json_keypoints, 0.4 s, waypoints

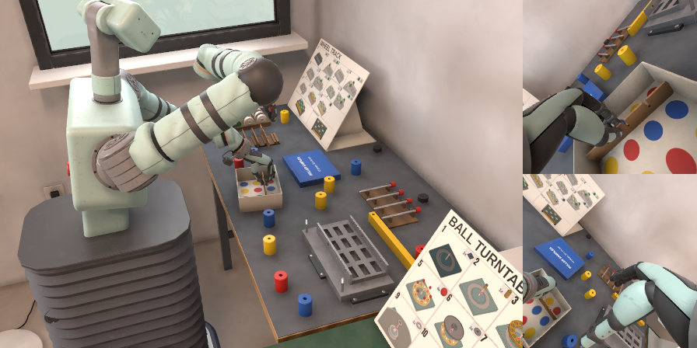R 404 24 1071, 0 0 -100, 100 0 0, 81, tips 13 -10 103, 18 89 104, 3 90 105. L 445 108 816, 6 -4 -100, -98 19 -7, 0, tips 13 -32 104, 18 -44 106, 3 -44 105. Base. Camera 111 -1150 1648, 21 82 -53, 96 -29 -6
{"right": {"points": [404.5, 23.9, 1191.2, 353.9, 23.7, 1071.3, 454.5, 23.8, 1071.1], "thumb": [12.6, -10.3, 103.3], "index": [17.8, 89.0, 104.3], "middle": [3.4, 89.6, 105.3]}, "left": {"points": [437.2, 112.9, 935.7, 435.1, 110.0, 815.3, 454.7, 106.2, 816.7], "thumb": [12.7, -32.1, 104.3], "index": [18.0, -43.9, 105.5], "middle": [3.2, -44.3, 105.1]}, "base": [0.0, 0.0, 0.000]}

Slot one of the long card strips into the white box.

{"right": {"points": [404.7, 23.8, 1191.1, 354.1, 23.6, 1071.2, 454.7, 23.6, 1071.0]}, "left": {"points": [437.2, 113.0, 935.1, 432.0, 110.7, 814.5, 457.7, 105.8, 816.3], "thumb": [12.6, -27.9, 104.5], "index": [18.0, -47.6, 105.5], "middle": [3.2, -47.9, 105.1]}, "base": [-0.1, 0.0, 0.000]}
